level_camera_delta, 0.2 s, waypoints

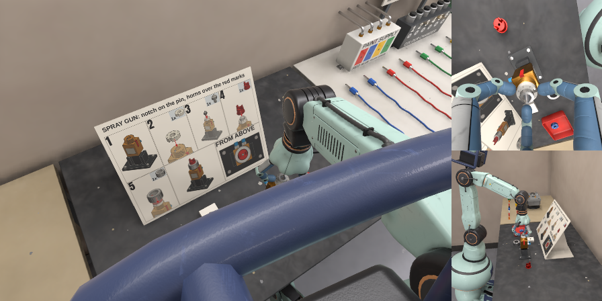R 155 623 353, 0 100 0, -40 0 -92, 38, tips 0 -27 132, 24 13 132, -23 13 132. Camera 772, 2 82 57, 100 -2 0

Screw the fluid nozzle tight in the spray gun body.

R500500500500499500501t500500500i501500500m500500500
